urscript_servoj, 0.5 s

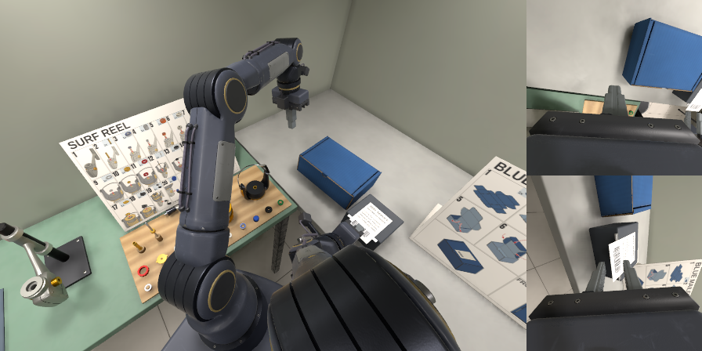R joints -87 56 -33 129 -78 40 64, 383 -25 88, 79 -30 -53, 49 -19 85, 30. L joints 8 45 2 50 -10 86 -16, 600 292 167, -4 -20 -98, -18 -96 21, 0. Torso joints 441. Base. Head 33 52. Camera 36 43 667, 52 33 -79, 54 -84 0
servoj([-1.5271, 0.9756, -0.5818, 2.2437, -1.3677, 0.7034, 1.1111]) # right
rq_move(185) # right
servoj([0.1359, 0.7882, 0.0328, 0.8720, -0.1730, 1.5036, -0.2758]) # left
rq_move(255) # left
set_torso([0.441])
set_base([0.000, 0.000, 0.0000])
set_head([0.5744, 0.9070])

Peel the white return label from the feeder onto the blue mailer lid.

servoj([-1.4945, 0.9983, -0.6060, 2.2338, -1.4227, 0.6728, 1.1373]) # right
rq_move(250) # right
servoj([0.1356, 0.7891, 0.0328, 0.8706, -0.1732, 1.5044, -0.2755]) # left
set_base([0.000, 0.000, 0.0003])
